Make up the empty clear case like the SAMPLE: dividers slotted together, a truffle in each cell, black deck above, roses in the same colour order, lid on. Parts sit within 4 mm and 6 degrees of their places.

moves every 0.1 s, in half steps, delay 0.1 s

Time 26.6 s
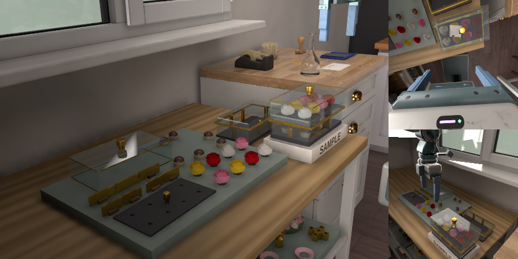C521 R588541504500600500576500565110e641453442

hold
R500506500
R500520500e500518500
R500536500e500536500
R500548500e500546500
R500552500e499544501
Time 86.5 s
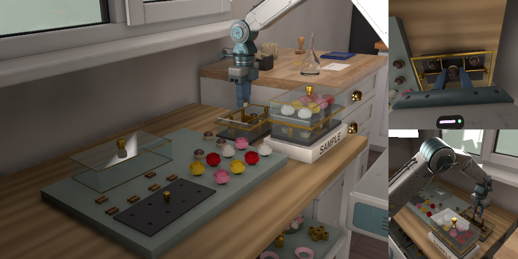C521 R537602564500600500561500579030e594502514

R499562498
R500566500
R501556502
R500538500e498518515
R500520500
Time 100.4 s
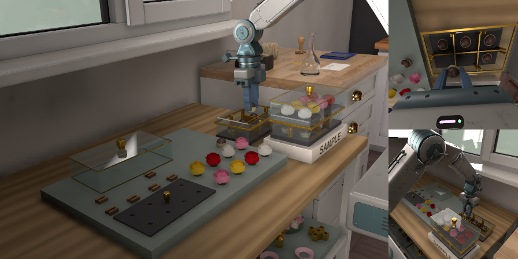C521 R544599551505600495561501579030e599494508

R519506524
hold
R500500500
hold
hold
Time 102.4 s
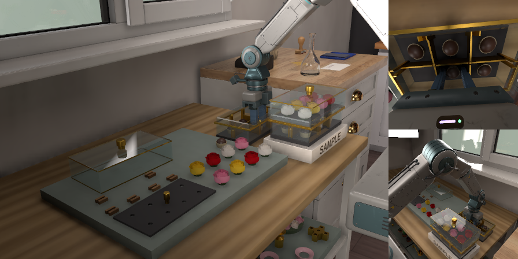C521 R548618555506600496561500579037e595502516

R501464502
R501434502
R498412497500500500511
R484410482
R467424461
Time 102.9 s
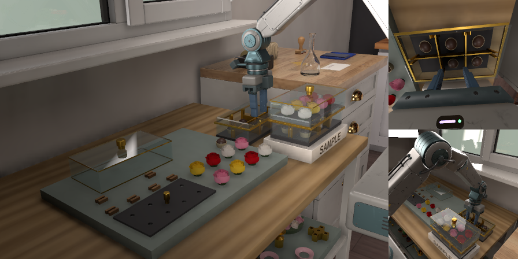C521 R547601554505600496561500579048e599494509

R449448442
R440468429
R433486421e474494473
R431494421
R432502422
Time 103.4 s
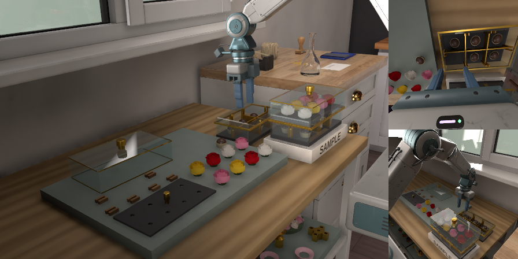C521 R531593535506600496561500579048e593491501

R433508421
R435520425
R442530432
R460536454
R481534476
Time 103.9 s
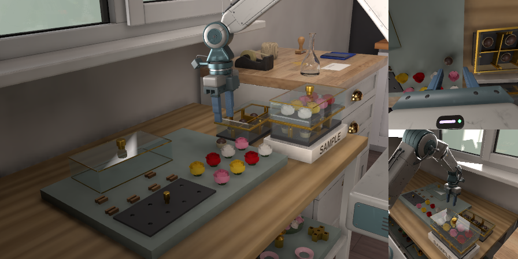C521 R516599518506600496561500580048e582494496

R496522493
hold
hold
hold
hold
R502514499
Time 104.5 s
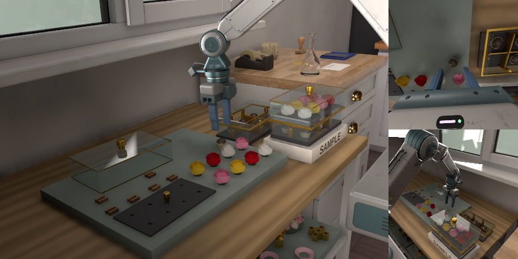C521 R515602517506600496561500580048e581495497

R502530499
R502552499
R501562497
R501552497
R500530500
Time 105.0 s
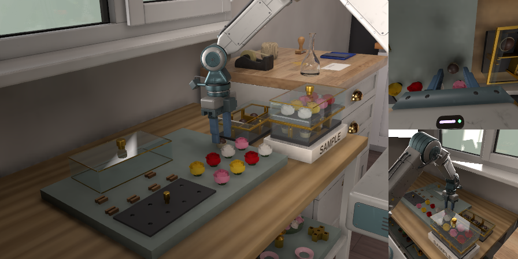C521 R516614517506600496561500580048e577500499

R501512502
hold
hold
R500498500500500500479
hold
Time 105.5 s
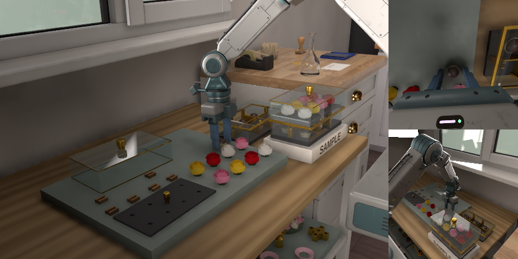C521 R516615517506600496561500580039e576500500

hold
hold
R500498500
R500484500500500500495
R502466503
R515442517e534474498
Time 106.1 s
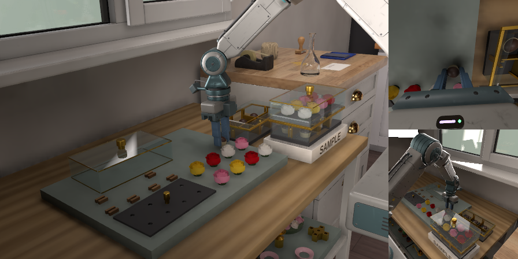C521 R516612517506600496561500580030e577499499

R530426533
R548438555
R561462570
R569486579
R568498578500502500500
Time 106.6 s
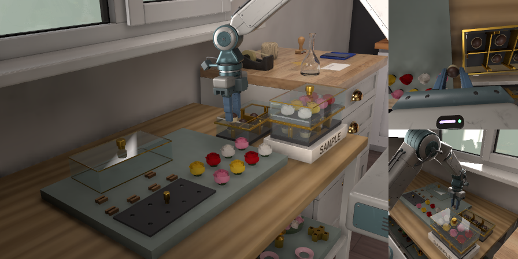C521 R529599531506600496561500580030e590492501

R554504561
R535506542
R517504520
R507502507
hold
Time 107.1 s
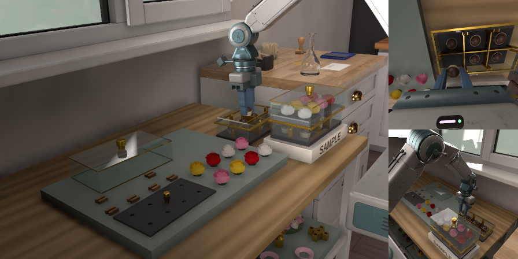C521 R537600541505600496561500579030e594493504

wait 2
R500512500
R501526502
R501548502
R502562499
R501564497
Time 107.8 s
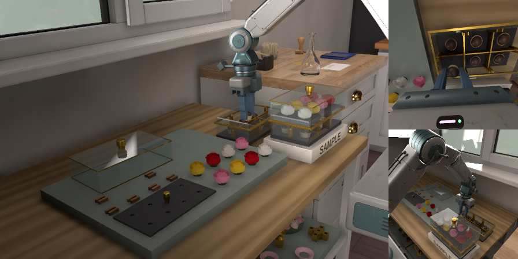C521 R537607541506600496561500579030e591496507

R499556498
R500538500
R500522500
hold
R500504500500500500510
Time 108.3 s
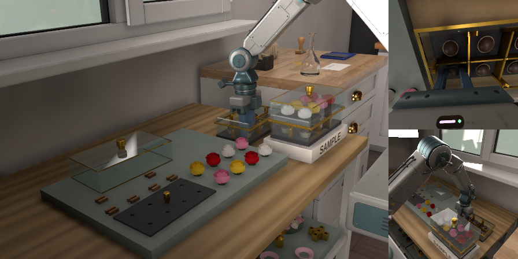C521 R537618541505600496561500579030e589500510

R500504500500500500507
hold
hold
R500494500
R500480500e513492502
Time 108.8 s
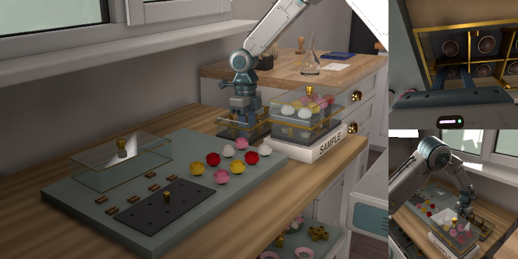C521 R537618541506600496561500579037e589500510

R500460500e520482495
R501432502e524470481
R497414495500500500497e523462469
R484422470e514462461
R469442442
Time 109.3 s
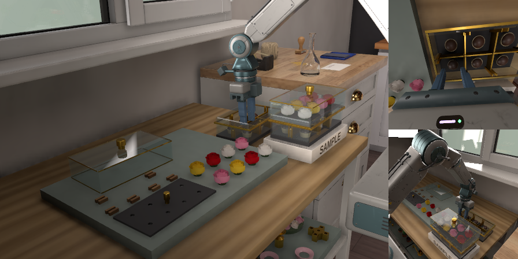C521 R537605541505600496561500579034e593495507

R456466417
R451480408
R448490403501500502500
R445494402
R445496402
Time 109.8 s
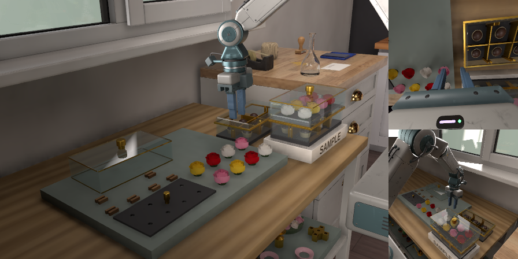C521 R525596518505600497561500579034e588488493

R448500403499502503500
R448500403
R450500402501500502500
R448500403501500502500e465508470
R448500403e465510470
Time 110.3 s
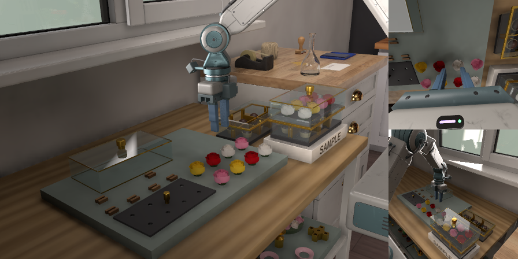C521 R511596492503600498562500579034e579489484

R446500404501500502500e463512466
R447500401502500503500e459514464
R448502403
R449502405
R446504404501502502500
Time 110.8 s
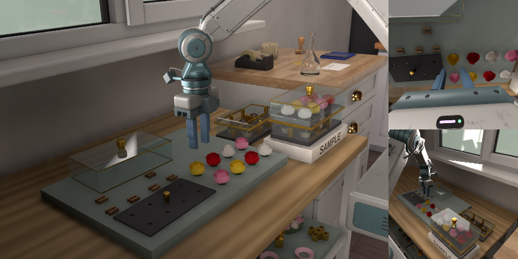C521 R497596467501600499562500578034e569493474

R448506403
R448510403501500502500
R452514410
R463518431
R477518455
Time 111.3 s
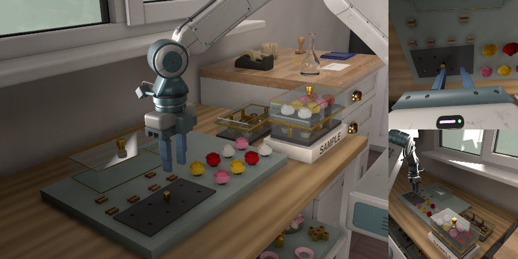C521 R483599442501600500562500578034e557501462

R490512480
R497504495499500503500
hold
hold
hold
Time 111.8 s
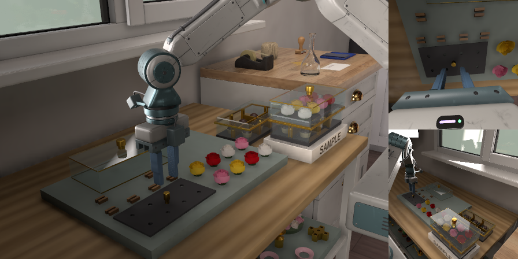C521 R481601439500600500563500578034e556502461

R499512503
R499528505
R500548504
R499558503
R501548502
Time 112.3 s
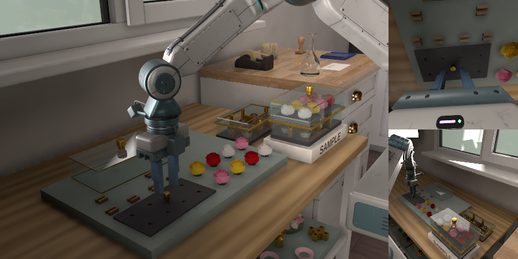C521 R481609439500600500563500578034e553506461

R500528500
R502510499
hold
hold
R500498500500500500466
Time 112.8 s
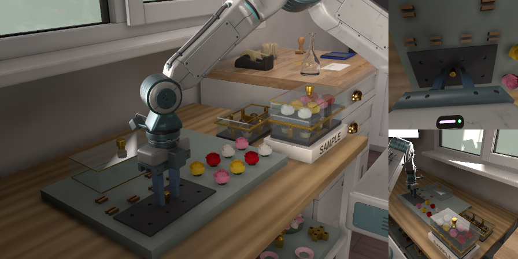C521 R481613439500600500563500578034e551507461

hold
hold
hold
R500496500
R501482502
R500462504e512486509
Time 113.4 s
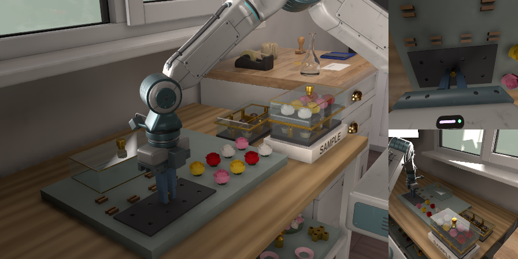C521 R481612439500600500563500578013e552507461

R506432513e527470514
R512410528e540456516
R526408550e551448523
R536424571e556450531
R544446588e556456538
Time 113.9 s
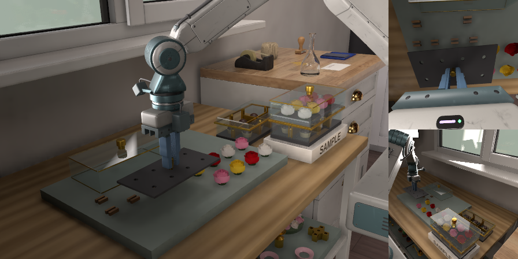C521 R486592449500600500563501578013e563496467

R549464596
R550480601
R551490603
R551496603502498499500
R552498604
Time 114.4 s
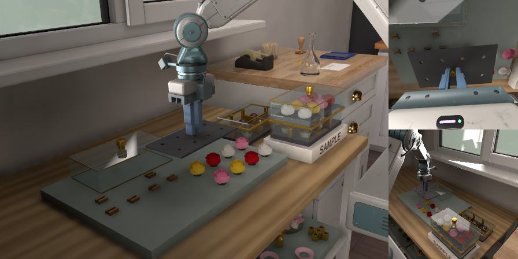C521 R498587473500600499562501578013e574489475

R552498604
R551498603500500500500
R552500602
R553500603
R552498604
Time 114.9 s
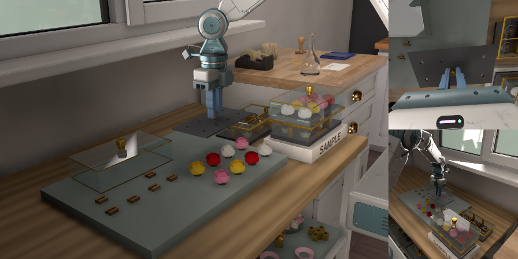C521 R511587499500600500562500579013e584485483

R552498604e533502539
R551500603
R553502603
R552504602
R552506602500498500500
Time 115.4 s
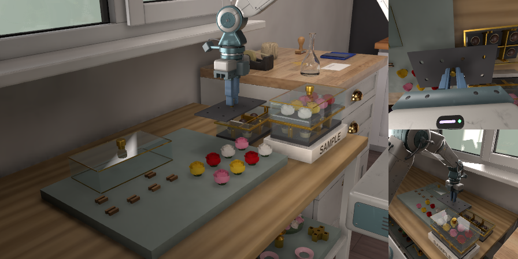C521 R527588529500600500562500579013e594486494

R551510603
R551514603
R551524600
R548534590
R534540564
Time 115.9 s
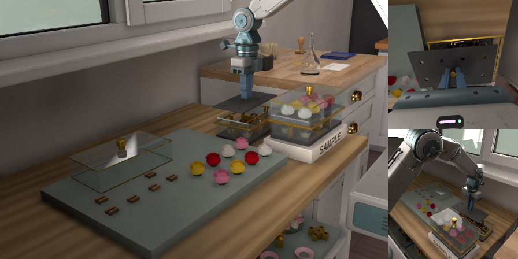C521 R540593555500600499561501579013e598492506

R516538535503500501500
R506522513
hold
hold
hold
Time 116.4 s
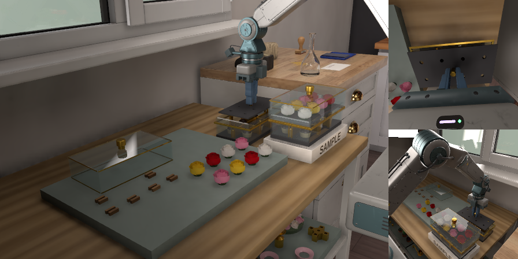C521 R542598560500600500561500579013e598495510

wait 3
R499510498
R498520497e500510512
R500524496
R501520497
R500516500
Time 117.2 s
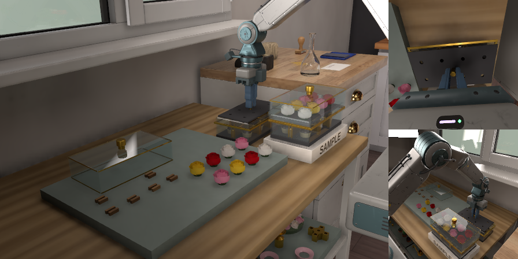C521 R542602559500600500561500579013e598497511

R498514501
R500508500
hold
hold
R500504500500500500513
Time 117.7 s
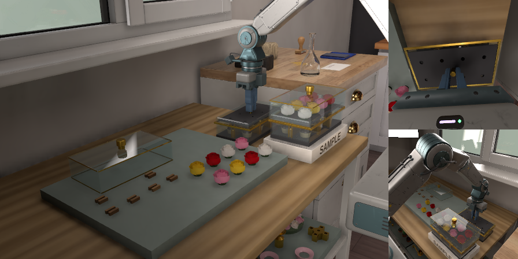C521 R542604559500600500561500579013e597498512

hold
hold
hold
R500488500
R500470500
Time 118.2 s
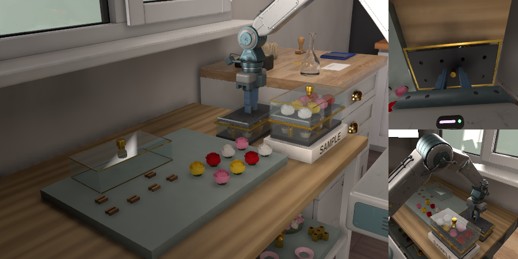C521 R542604559500600500561500579026e597498512

R493452485500498500530
R482440462500494500500
R469444434500488500500
R461460413500484500500
R456478400500480500500
